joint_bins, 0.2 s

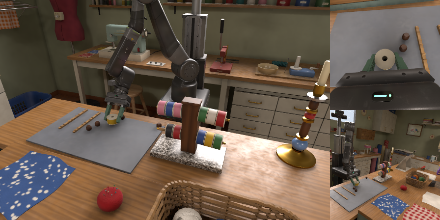R joints 47 38 108 92 31 52, 442 -246 37, 71 -2 -71, -2 -100 0, 52. Torso joints 406. Base. Camera 1212 255 570, -84 -27 -48, -31 95 0

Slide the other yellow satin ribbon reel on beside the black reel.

124 120 128 117 127 147 99 128 128 128 128
